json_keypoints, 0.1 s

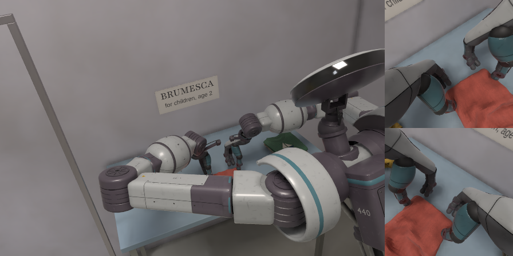R 647 40 63, -22 14 -97, 98 6 -21, 48, tips 21 24 153, 30 92 155, 6 92 154. L 666 170 60, -24 -9 -97, -94 26 22, 48, tips 22 -24 153, 30 -92 155, 6 -92 155. Base. Camera -385 609 1030, 80 -30 -53, -42 -90 -13
{"right": {"points": [673.5, 22.6, 178.8, 614.3, 37.3, 70.1, 680.3, 41.7, 55.8], "thumb": [21.4, 23.9, 152.9], "index": [29.7, 92.1, 154.7], "middle": [5.9, 91.9, 154.1]}, "left": {"points": [695.0, 180.3, 175.5, 633.7, 178.7, 66.9, 697.7, 161.3, 52.3], "thumb": [21.5, -23.9, 153.3], "index": [29.6, -92.1, 154.8], "middle": [6.1, -92.1, 154.8]}, "base": [0.0, 0.0, 0.000]}

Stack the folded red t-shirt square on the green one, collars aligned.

{"right": {"points": [673.4, 22.6, 173.8, 614.3, 37.3, 65.0, 680.4, 41.7, 50.8], "thumb": [21.5, 23.6, 153.0], "index": [29.7, 92.2, 154.6], "middle": [6.0, 91.6, 154.1]}, "left": {"points": [694.9, 180.3, 170.5, 633.6, 178.7, 61.9, 697.8, 161.3, 47.3], "thumb": [21.7, -23.6, 153.3], "index": [29.6, -92.2, 154.8], "middle": [6.1, -92.2, 154.8]}, "base": [-0.1, 0.0, 0.000]}
